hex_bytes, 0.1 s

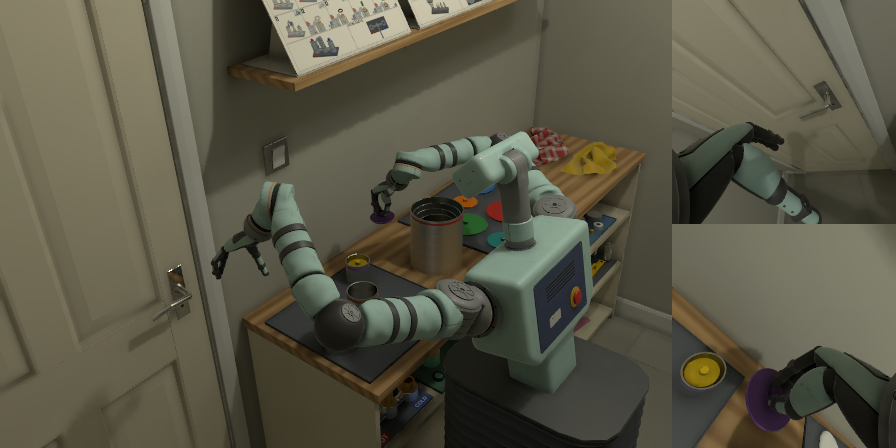R 74 965 1714, 1 100 0, -66 1 75, 8, tips 13 28 104, 20 48 106, 5 49 105. L -252 803 1199, 0 100 0, 100 0 -8, 81, tips 13 10 103, 18 -89 104, 3 -90 105. Base. Camera 1168, -3 50 86, 100 6 0

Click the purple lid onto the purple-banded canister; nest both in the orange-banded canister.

8F08398BB7FD7FD7A1FFF800800800800800800800800800800800800800800800000800800800800800800800800800800800800
